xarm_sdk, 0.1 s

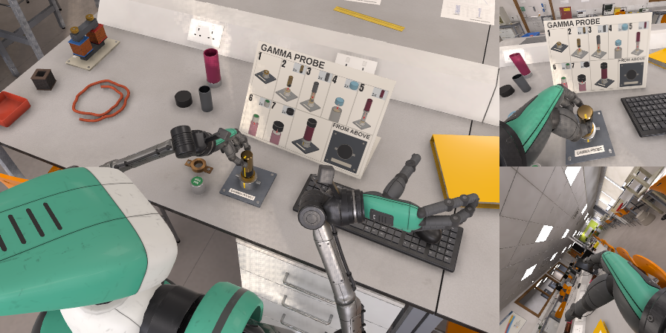R 391 -454 438, 83 -54 17, -56 -82 10, 96, tips 15 -12 123, 21 106 124, 4 106 125, -13 107 122, -28 104 102. L 545 -6 124, 11 -53 -84, -99 -16 -3, 15, tips 16 -27 124, 16 -69 125, 6 -45 63, -10 -43 56, -22 -41 51. Base. Camera -127 -353 1019, 56 28 -78, 41 -91 -4
right.set_servo_cartesian([391.5, -454.1, 437.8, 30.0, -78.5, 116.4])
right.set_gripper_position(850)
right.move_thumb(14.9, -12.0, 123.1)
right.move_index(21.1, 105.6, 124.2)
right.move_middle(3.9, 106.3, 125.3)
right.move_ring(-12.6, 106.7, 121.6)
right.move_little(-28.1, 104.4, 102.2)
left.set_servo_cartesian([544.9, -6.4, 123.8, -177.9, -32.4, -82.2])
left.set_gripper_position(134)
left.move_thumb(16.3, -27.0, 124.1)
left.move_index(15.6, -69.5, 125.3)
left.move_middle(6.3, -44.7, 62.5)
left.move_ring(-10.0, -43.3, 55.7)
left.move_little(-21.9, -41.5, 50.6)
base.move(0.0, 0.0, 0.0)

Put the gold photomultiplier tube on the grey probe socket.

right.set_servo_cartesian([391.2, -454.0, 438.0, 29.9, -78.4, 116.5])
left.set_servo_cartesian([545.1, -6.5, 121.5, -177.9, -32.5, -82.1])
left.set_gripper_position(0)
left.move_thumb(18.2, -45.9, 118.1)
left.move_index(17.8, -50.9, 120.2)
left.move_ring(-10.1, -43.5, 55.6)
left.move_little(-21.1, -40.6, 51.3)
base.move(0.1, -0.1, 0.0)
